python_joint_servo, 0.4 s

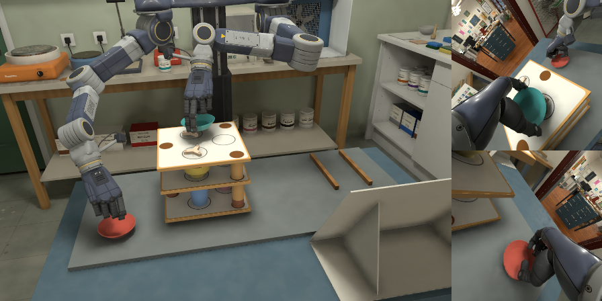R joints 59 64 -84 58 88 -50 -40, 592 -364 59, -1 0 -100, 87 50 -1, 15, tips 17 26 107, 17 68 108, 6 44 74, -10 40 66, -21 39 59. L joints -2 82 -81 95 46 -90 74, 434 -121 242, 0 1 -100, -95 31 0, 89, tips 15 5 124, 24 -99 126, 6 -99 125, -10 -43 56, -22 -42 51. Torso joints 644. Base. Camera 1367 -183 649, -87 14 -48, 17 98 -3
right.servo_j([1.026, 1.111, -1.474, 1.009, 1.533, -0.876, -0.696])
right.gripper.move(0.015)
right.move_thumb(0.017, 0.026, 0.107)
right.move_index(0.017, 0.068, 0.108)
right.move_middle(0.006, 0.044, 0.074)
right.move_ring(-0.010, 0.040, 0.066)
right.move_little(-0.021, 0.039, 0.059)
left.servo_j([-0.029, 1.427, -1.416, 1.664, 0.811, -1.579, 1.295])
left.gripper.move(0.089)
left.move_thumb(0.015, 0.005, 0.124)
left.move_index(0.024, -0.099, 0.126)
left.move_middle(0.006, -0.099, 0.125)
left.move_ring(-0.010, -0.043, 0.056)
left.move_little(-0.022, -0.042, 0.051)
torso.move(0.644)
base.move(0.000, 0.000, 0.000)

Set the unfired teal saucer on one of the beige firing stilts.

right.gripper.move(0.014)
right.move_thumb(0.017, 0.027, 0.107)
right.move_index(0.017, 0.067, 0.108)
left.servo_j([-0.086, 1.422, -1.413, 1.641, 0.797, -1.576, 1.303])
left.gripper.move(0.074)
left.move_thumb(0.015, -0.008, 0.126)
left.move_index(0.023, -0.092, 0.127)
left.move_middle(0.006, -0.094, 0.126)
